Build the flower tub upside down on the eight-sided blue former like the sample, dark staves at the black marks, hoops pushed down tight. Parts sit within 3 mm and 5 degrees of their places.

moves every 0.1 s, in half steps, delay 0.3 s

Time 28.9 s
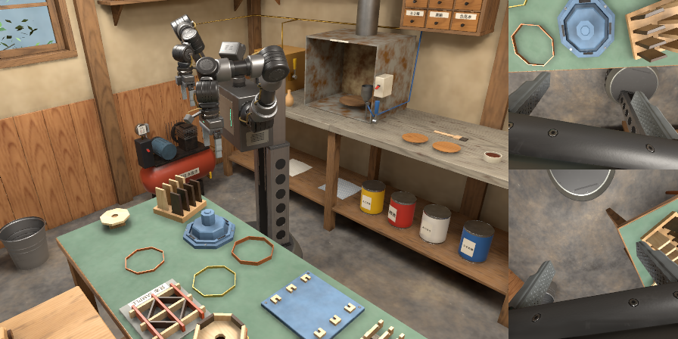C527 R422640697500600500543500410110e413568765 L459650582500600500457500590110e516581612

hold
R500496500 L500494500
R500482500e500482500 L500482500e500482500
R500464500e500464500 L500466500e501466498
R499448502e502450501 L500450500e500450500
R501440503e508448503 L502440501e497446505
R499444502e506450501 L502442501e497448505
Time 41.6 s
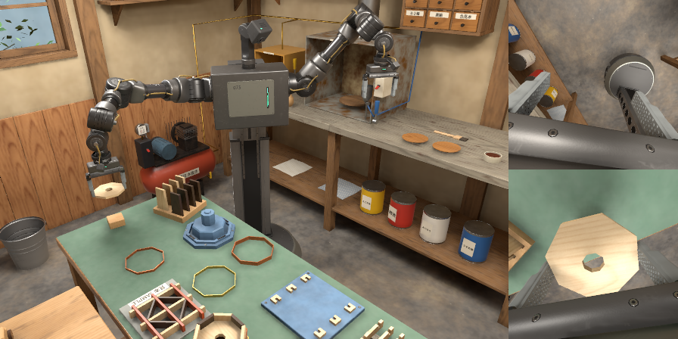C527 R355694589500600500412500452106e360613649 L626628656500600500401500490110e617558719

R503500499 L502500501 B500500541
R506498499 L505502503 B500500555
R506498499502498501500 B500500567
R506496499 L504502505 B500500572
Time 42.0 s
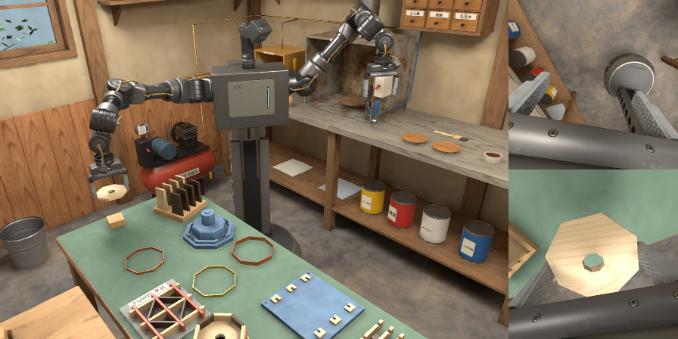C527 R360694584500600500414500449106e362613646 L628627661500600500401500486110e617558722

B500500574
L499498502 B500500570
B500500564
B500500553
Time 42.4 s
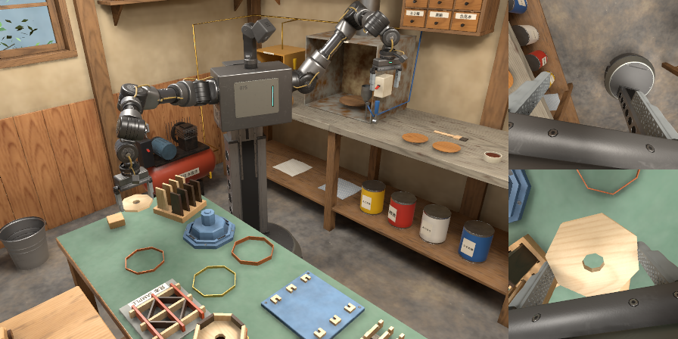C527 R393694562500600501426500433106e381613624 L641628689500600500405500467110e618558745

R497500501 B500500539
L499500497 B500500521
R494502501 B502500507
R493502500498502499500 L496498495 B507500500
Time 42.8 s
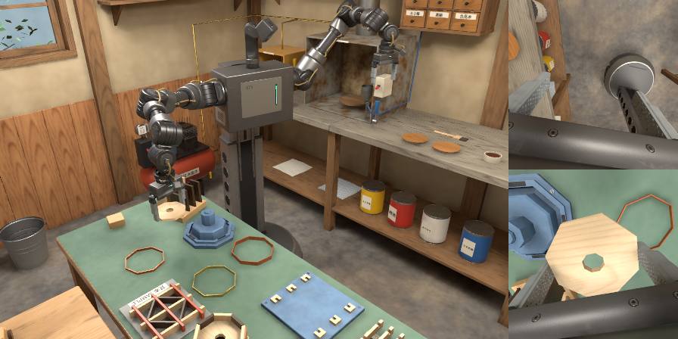C527 R426694548499600500439500421106e408613604 L647628718500600500413500451110e614558772

B514500499
B522500499
B530500499
B537500499
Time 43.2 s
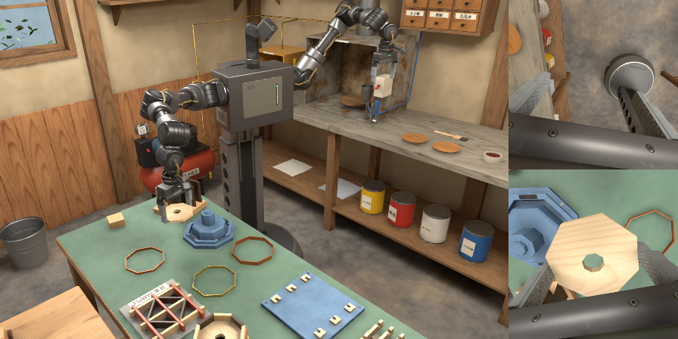C527 R429694545500600499440500420106e409613601 L648627717500600500414500450110e615558771

B544500500
B551500500
B557500500
B562500499
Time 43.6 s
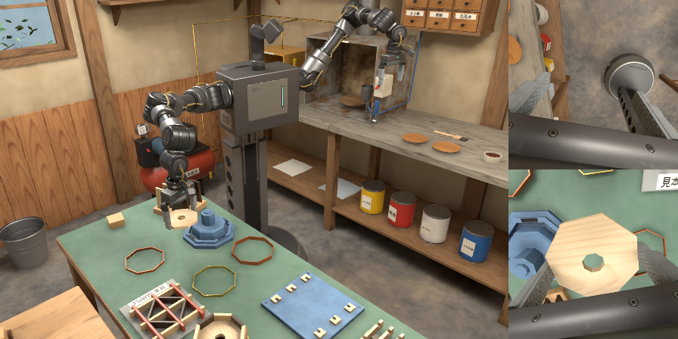C527 R436693533500600500439499420106e416613589 L656628705500600500413500450110e622558758

B566500499
B569500499
B573500499
B575500499
